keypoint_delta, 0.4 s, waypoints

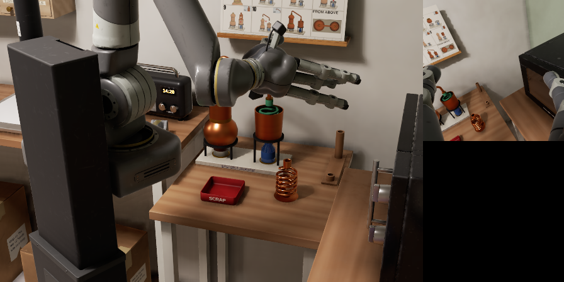R 193 382 1222, 68 9 72, 67 33 -67, 148, tips 0 -87 177, 30 125 157, 0 84 179, -30 125 156. Base. Camera 939, -1 42 91, 100 2 0

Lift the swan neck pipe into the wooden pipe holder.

R511499566481597481475487535t500514500i500500501m500482500r500500500 B500500500
